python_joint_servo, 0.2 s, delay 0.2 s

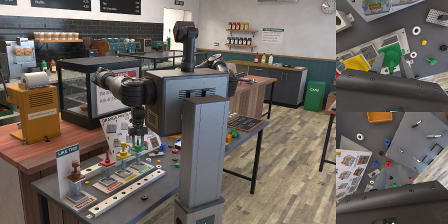R joints 105 33 -123 87 -65 14 -12, 581 -318 272, 0 1 -100, -42 -91 -1, 32. L joints 93 8 -124 111 -57 -9 1, 416 92 161, 0 0 -100, -16 -99 0, 41. Torso joints 909. Base. Camera -1046 704 856, 84 -46 -29, -48 -88 3
right.servo_j([1.826, 0.578, -2.151, 1.510, -1.134, 0.240, -0.211])
right.gripper.move(0.032)
left.servo_j([1.619, 0.135, -2.166, 1.935, -0.996, -0.156, 0.010])
left.gripper.move(0.041)
torso.move(0.909)
base.move(0.000, 0.000, 0.000)

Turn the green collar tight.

right.servo_j([1.817, 0.577, -2.153, 1.507, -1.128, 0.235, -0.212])
left.servo_j([1.632, 0.116, -2.211, 1.927, -0.951, -0.149, -0.946])
left.gripper.move(0.036)
torso.move(0.914)
